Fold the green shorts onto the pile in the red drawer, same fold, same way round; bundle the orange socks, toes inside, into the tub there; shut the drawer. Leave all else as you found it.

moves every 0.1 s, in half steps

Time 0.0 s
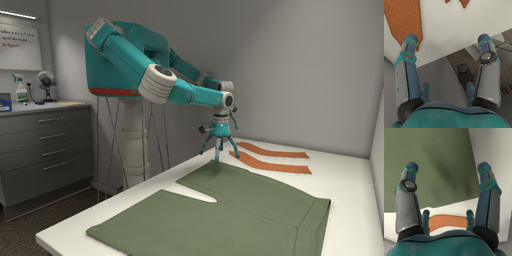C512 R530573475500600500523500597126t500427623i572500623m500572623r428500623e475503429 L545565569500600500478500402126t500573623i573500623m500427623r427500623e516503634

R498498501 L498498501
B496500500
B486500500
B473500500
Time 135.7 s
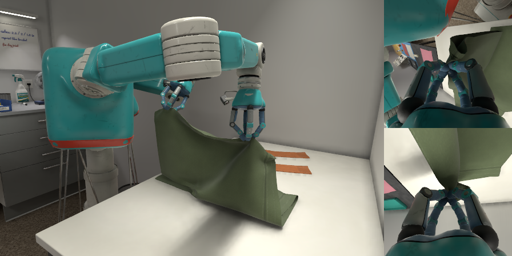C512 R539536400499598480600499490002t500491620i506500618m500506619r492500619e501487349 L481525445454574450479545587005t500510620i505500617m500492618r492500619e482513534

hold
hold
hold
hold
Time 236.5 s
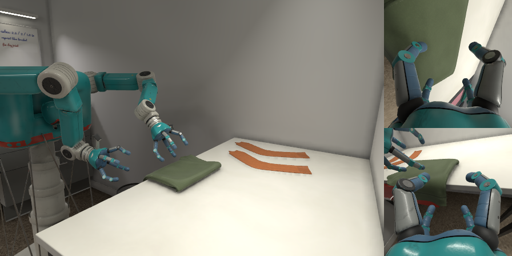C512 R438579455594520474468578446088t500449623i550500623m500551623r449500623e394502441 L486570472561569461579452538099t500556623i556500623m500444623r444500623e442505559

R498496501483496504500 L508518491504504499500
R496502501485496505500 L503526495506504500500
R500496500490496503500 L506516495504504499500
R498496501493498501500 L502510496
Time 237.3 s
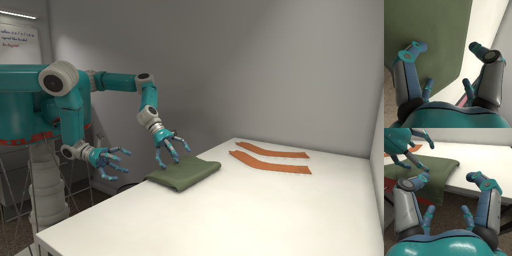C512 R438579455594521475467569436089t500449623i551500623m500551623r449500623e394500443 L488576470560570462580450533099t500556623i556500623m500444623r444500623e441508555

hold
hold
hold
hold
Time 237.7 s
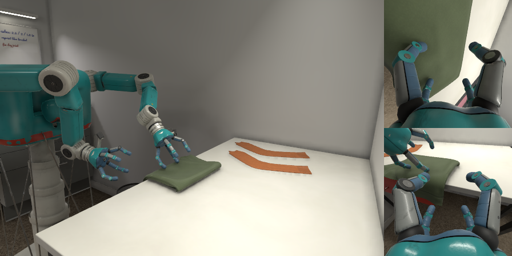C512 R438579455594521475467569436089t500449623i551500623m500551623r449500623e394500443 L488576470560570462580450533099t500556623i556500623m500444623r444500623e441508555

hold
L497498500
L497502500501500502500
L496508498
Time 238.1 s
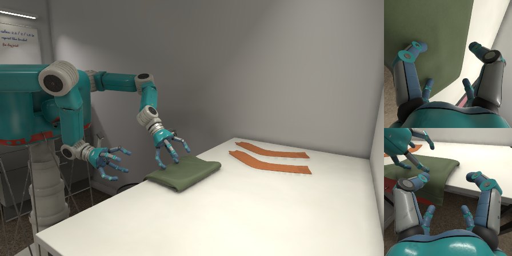C512 R438579455594521475467569436089t500449623i551500623m500551623r449500623e394500443 L488576470559571462580450532099t500556623i556500623m500444623r444500623e441508554

L497508500
L498506501
L498506501
L498506501
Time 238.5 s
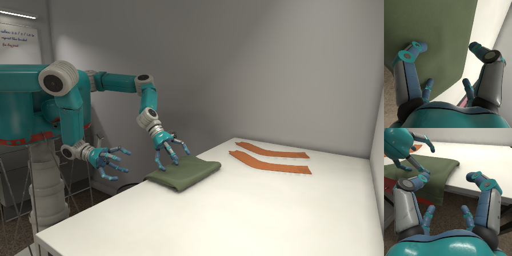C512 R438579455594521475467569436089t500449623i551500623m500551623r449500623e394500443 L488579470559571462580450532099t500556623i556500623m500444623r444500623e441510554

L498506501
L498506501
L498506501m500499500
L498498501
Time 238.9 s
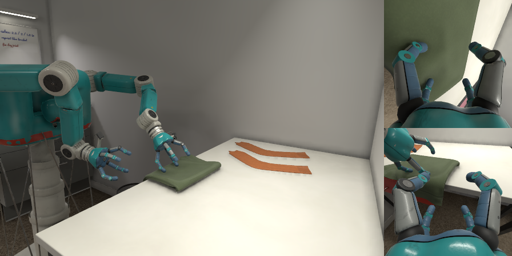C512 R438579455594521475467569436089t500449623i551500623m500551623r449500623e394500443 L488580470559571462580450532099t500556623i556500623m500444623r444500623e441511554

hold
L500498500i502500500
hold
hold
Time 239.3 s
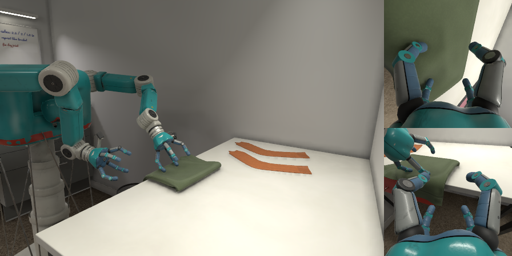C512 R438579455594521475467569436089t500449623i551500623m500551623r449500623e394500443 L488579470559571462580450532099t500556623i556500623m500444623r444500623e441510554

Lm500499500
hold
Li502500500
hold
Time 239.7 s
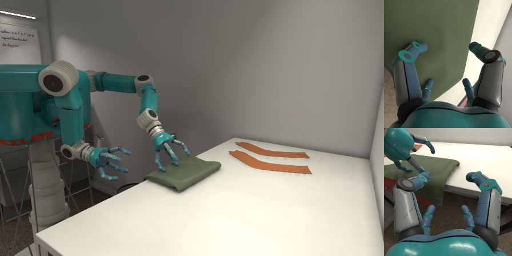C512 R438579455594521475467569436089t500449623i551500623m500551623r449500623e394500443 L488579470559571462580450532099t500556623i556500623m500444623r444500623e441510554

hold
Lm500498500
Li503500500
hold
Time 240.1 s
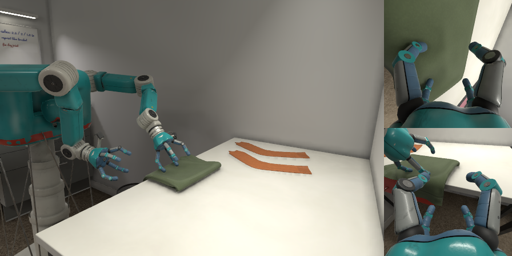C512 R438579455594521475467569436089t500449623i551500623m500551623r449500623e394500443 L488579470559571462580450532100t500556623i556500623m500443623r444500623e441510554

Li503500499
L497500500m500499499
L499502498499502498500
hold
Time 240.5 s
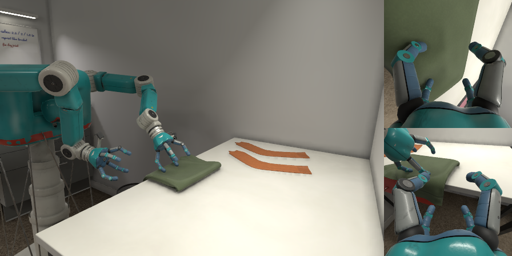C512 R438579455594521475467569436089t500449623i551500623m500551623r449500623e394500443 L488579470559571461580450532099t500556623i557500623m500444623r444500623e441511554

L502502499
L503500497i502500500m500498500
L507500496
L510500494
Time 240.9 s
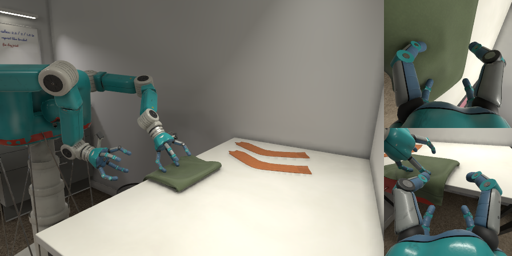C512 R438579455594521475467569436089t500449623i551500623m500551623r449500623e394500443 L489579469559571461581450532100t500556623i557500623m500443623r444500623e441511553

L512502492
L513500491m500499501
L516500491
L515500490i500500501
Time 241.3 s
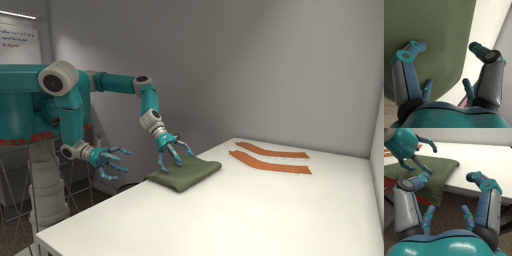C512 R438579455594521475467569436089t500449623i551500623m500551623r449500623e394500443 L492579468559571461581450532101t500556623i558500623m500442623r444500623e440511551

L515502490
L518502490m500501501
L519502489
L516502489i499500501
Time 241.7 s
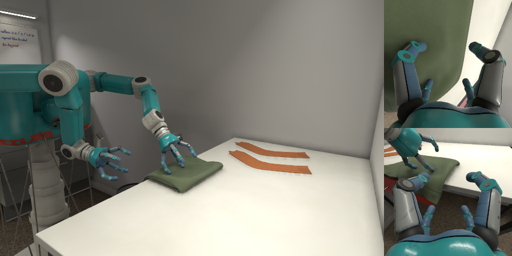C512 R438579456594521475467569436089t500449623i551500623m500551623r449500623e394500443 L495579465559571461581450532101t500556623i558500623m500442624r444500623e439512548

L518502490m500502500
L516502491m500502500
L513502491i499500500
L512502492m500502500
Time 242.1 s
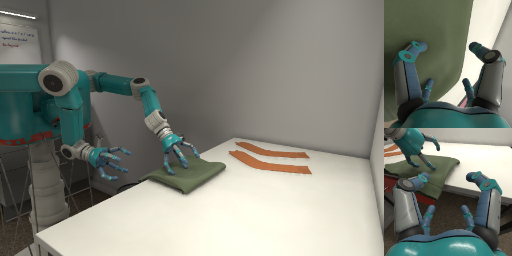C512 R438579455594521475467569436089t500449623i551500623m500551623r449500623e394500443 L498579464559571461581450532100t500556623i557500624m500443623r444500623e438514545

L510502494
L506502495
L505502496
hold
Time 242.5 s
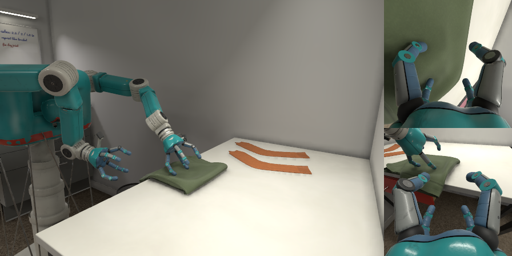C512 R438579455594521475467569436089t500449623i551500623m500551623r449500623e394500443 L499579463559571462581450532099t500556623i556500623m500444623r444500623e437515543

hold
Lm500500499
hold
hold
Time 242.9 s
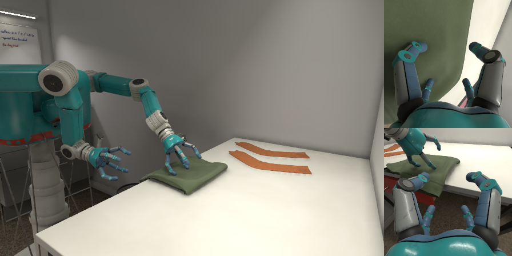C512 R438579455594521475467569436089t500449623i551500623m500551623r449500623e394500443 L499579463559571462581450532099t500556623i556500623m500444622r444500623e437515543

Lm500499500
L500500500
Li500500499m500499501
hold
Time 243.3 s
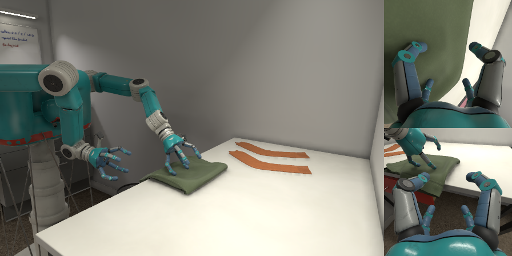C512 R438579455594521475467569436089t500449623i551500623m500551623r449500623e394500443 L499579463559571462581450532099t500556623i556500623m500444623r444500623e437515543

hold
hold
Li501500501
hold
